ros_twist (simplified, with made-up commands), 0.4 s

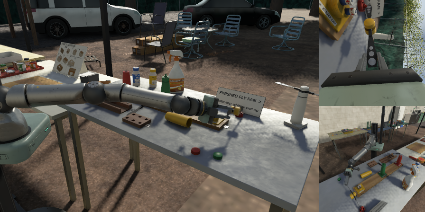R 983 15 111, 94 22 -27, 22 20 95, 28. Base. Camera 684 -920 566, 1 91 -41, 100 -1 0

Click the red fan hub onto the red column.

twist: {linear: {x: -0.006, y: 0.009, z: 0.007}, angular: {x: 0.04, y: 0.12, z: 0.04}}
gripper: {position: 0.019}
cmd_vel: {linear: {x: 0.000, y: 0.000}, angular: {z: 0.000}}
